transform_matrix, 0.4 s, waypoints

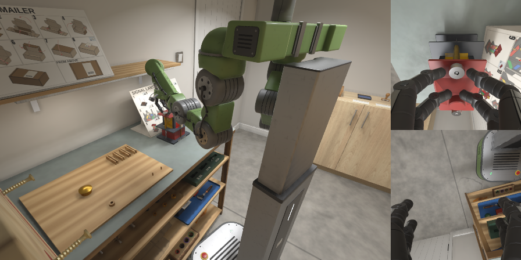R 164 -463 90, 0 0 -100, 0 100 0, 126, tips 18 -74 147, 18 74 147, -18 74 147, -18 -74 147. L 560 82 193, 7 -28 -96, 97 23 0, 31, tips 19 23 146, 18 -23 147, -18 -13 144, -18 14 143. Base. Camera -325 650 635, 66 -58 -48, -65 -76 3
right matrix: -1.000 -0.002 -0.003 0.164 -0.002 1.000 -0.001 -0.463 0.003 -0.001 -1.000 0.090; gripper: 0.126; thumb: 0.018 -0.074 0.147; index: 0.018 0.074 0.147; middle: -0.018 0.074 0.147; ring: -0.018 -0.074 0.147
left matrix: -0.218 0.973 0.068 0.560 0.932 0.229 -0.282 0.082 -0.290 0.002 -0.957 0.193; gripper: 0.031; thumb: 0.019 0.023 0.146; index: 0.018 -0.023 0.147; middle: -0.018 -0.013 0.144; ring: -0.018 0.014 0.143
base: 0.000 0.000 0.000

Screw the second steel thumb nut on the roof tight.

right matrix: -1.000 -0.002 -0.003 0.164 -0.002 1.000 -0.002 -0.463 0.003 -0.002 -1.000 0.089
left matrix: -0.875 0.404 0.265 0.571 0.388 0.915 -0.114 0.090 -0.288 0.003 -0.958 0.193; index: 0.018 -0.024 0.147; middle: -0.018 -0.023 0.147; ring: -0.018 0.022 0.147
